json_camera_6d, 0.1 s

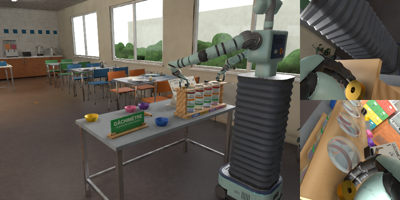R 694 -191 2161, 1 97 26, -97 8 -25, 35, tips 13 15 105, 18 63 106, 3 63 105. L 282 -106 1840, 1 97 24, -100 2 -1, 36, tips 13 -15 105, 18 -64 106, 3 -64 105. Base. Camera 621, -1 -97 -25
{"right": {"position": [0.694, -0.191, 2.161], "rotation": [0.260, 0.246, -0.934, -0.965, 0.080, -0.248], "gripper": 0.035, "thumb": [0.013, 0.015, 0.105], "index": [0.018, 0.063, 0.106], "middle": [0.003, 0.063, 0.105]}, "left": {"position": [0.282, -0.106, 1.840], "rotation": [0.018, 0.240, -0.971, -1.000, 0.016, -0.015], "gripper": 0.036, "thumb": [0.013, -0.015, 0.105], "index": [0.018, -0.064, 0.106], "middle": [0.003, -0.064, 0.105]}, "base": [0.000, 0.000, 0.000]}

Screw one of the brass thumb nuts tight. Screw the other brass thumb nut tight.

{"right": {"position": [0.693, -0.192, 2.162], "rotation": [0.582, 0.197, -0.789, -0.813, 0.156, -0.560], "gripper": 0.036, "thumb": [0.013, 0.015, 0.105], "index": [0.018, 0.064, 0.106], "middle": [0.003, 0.063, 0.105]}, "left": {"position": [0.282, -0.106, 1.839], "rotation": [0.359, 0.229, -0.905, -0.933, 0.103, -0.344], "gripper": 0.036, "thumb": [0.013, -0.015, 0.105], "index": [0.018, -0.064, 0.106], "middle": [0.003, -0.064, 0.105]}, "base": [0.000, 0.000, 0.000]}
